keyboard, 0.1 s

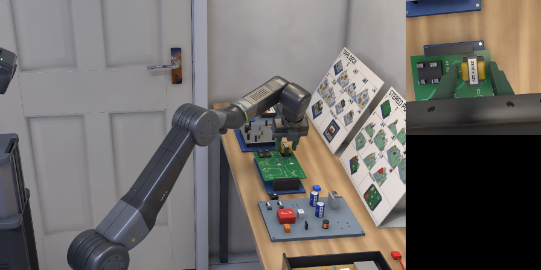R 269 857 1757, -4 92 39, 99 0 11, 44. Base. Camera 1728, 0 42 91, 100 1 0

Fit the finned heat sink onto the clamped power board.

> d1 r4
